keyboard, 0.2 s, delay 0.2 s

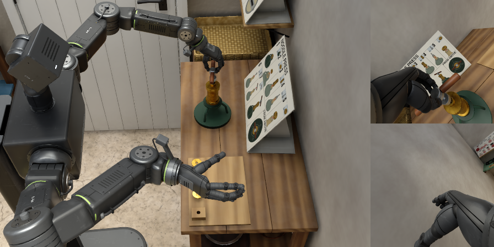R 69 847 579, 94 4 35, 35 -2 -94, 81, tips 13 -10 103, 18 89 104, 3 90 105, -11 90 102, -24 88 86. L 62 1204 1304, 0 100 0, -99 0 14, 18, tips 13 -22 104, 20 -53 105, 5 -51 105, -9 -36 47, -18 -35 43. Base. Camera 1473, -3 76 65, 100 4 0

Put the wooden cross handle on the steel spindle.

L> d1 f3 w1 x15
